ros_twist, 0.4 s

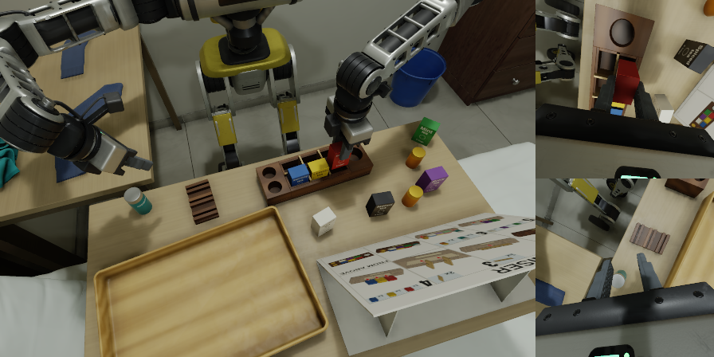R 405 -284 978, -29 32 -91, 75 67 0, 37. L 426 146 898, 0 0 -100, 99 11 0, 28. Base. Camera 805 -78 1471, -51 7 -86, 21 98 -5

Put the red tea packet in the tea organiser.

right_twist: {linear: {x: 0.000, y: 0.000, z: 0.000}, angular: {x: 0.00, y: 0.00, z: 0.00}}
right_gripper: {position: 0.037}
left_twist: {linear: {x: 0.000, y: 0.001, z: -0.066}, angular: {x: 0.00, y: 0.00, z: 0.00}}
left_gripper: {position: 0.000}
cmd_vel: {linear: {x: 0.000, y: 0.000}, angular: {z: 0.000}}
